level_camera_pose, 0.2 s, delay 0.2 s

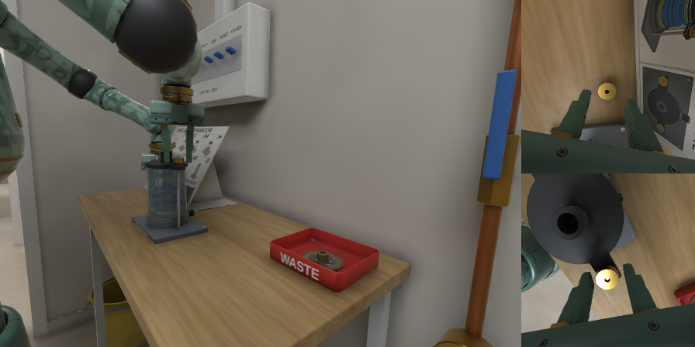R -187 55 605, 0 100 0, 92 0 40, 37. L -300 184 809, 1 100 -1, 94 0 33, 42. Base. Camera 240, 0 14 99, 100 -3 0
R453514401500600500592500540037 L425546452501600499594500533042 B500500500

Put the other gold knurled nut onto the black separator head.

R453514401500600500599500512000
